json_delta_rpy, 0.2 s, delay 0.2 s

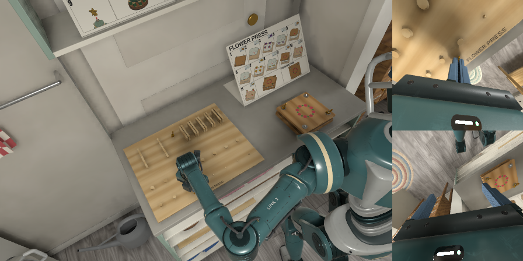R 286 -205 321, 0 0 -100, 0 100 0, 110. L 153 585 32, 1 -1 -100, -61 -79 1, 2. Base. Camera -301 538 980, 62 0 -79, -15 -98 -12

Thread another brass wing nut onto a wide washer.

{"left": {"position": {"x": 25.2, "y": -43.2, "z": 6.8}, "rotation": {"roll": -0.2, "pitch": 0.3, "yaw": 9.7}, "grip": 0.00}}
